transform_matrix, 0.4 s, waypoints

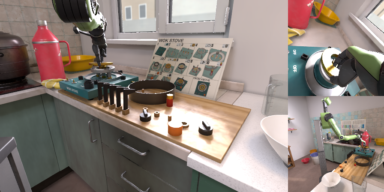R 618 -166 955, 0 0 -100, 100 -2 0, 25, tips 15 28 124, 24 68 125, 7 69 125, -10 43 56. Base. Camera -286 -295 1097, 93 -10 -35, -12 -99 -2
matrix: 0.022 1.000 0.002 0.618 1.000 -0.022 -0.003 -0.166 -0.003 0.002 -1.000 0.955; gripper: 0.025; thumb: 0.015 0.028 0.124; index: 0.024 0.068 0.125; middle: 0.007 0.069 0.125; ring: -0.010 0.043 0.056
base: 0.000 0.000 0.000

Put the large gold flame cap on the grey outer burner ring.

matrix: 0.028 1.000 0.013 0.618 1.000 -0.028 -0.007 -0.170 -0.006 0.013 -1.000 0.953; gripper: 0.010; thumb: 0.019 0.064 0.108; index: 0.022 0.048 0.118; middle: 0.005 0.050 0.117; ring: -0.010 0.042 0.056
